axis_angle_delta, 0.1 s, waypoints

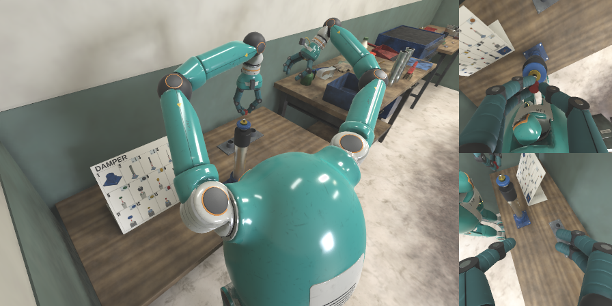R 494 -369 487, 5 64 -77, 100 -9 -1, 62, tips 0 -40 139, 12 39 140, -12 39 140. L 389 -81 440, 1 1 -100, -29 -96 -2, 6, tips 0 13 145, 12 -8 146, -12 -13 146. Base. Camera -279 370 921, 65 -38 -66, -47 -88 5

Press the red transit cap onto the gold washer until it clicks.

right position: 0.0 -0.1 0.0; rotation: -0.86 0.28 -0.42 0.2; gripper: 6.2; thumb: 0.0 0.0 0.0; index: 0.0 0.0 0.0; middle: 0.0 -0.1 0.0
left position: -0.1 0.0 -0.8; rotation: -0.91 0.39 -0.11 0.4; gripper: 0.0; thumb: 0.0 -1.1 -0.5; index: 0.0 0.7 -0.3; middle: 0.0 1.2 -0.5
base: 0.0 0.0 0.0
